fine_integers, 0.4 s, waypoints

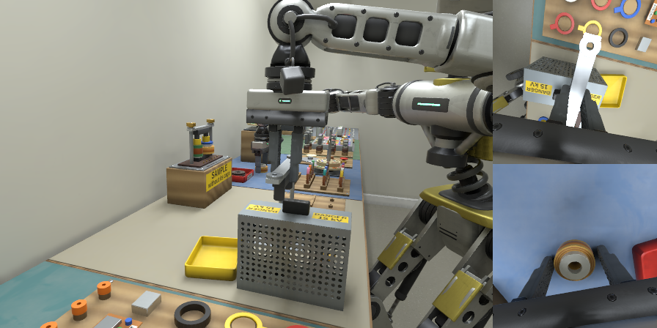R 375 -593 14, 0 0 -100, 60 80 0, 66. L 577 256 216, 0 0 -100, 86 -51 0, 17. Base. Camera 739 704 335, -22 -95 -22, -98 22 2
37495,-59256,1370,-9893,-29772,44,6615,57674,25587,21635,27293,15474,11,1735,0,0,0

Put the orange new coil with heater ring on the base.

37491,-59248,1413,-9898,-29784,45,1354,57658,25576,21708,27294,15472,14,0,7,7,-3
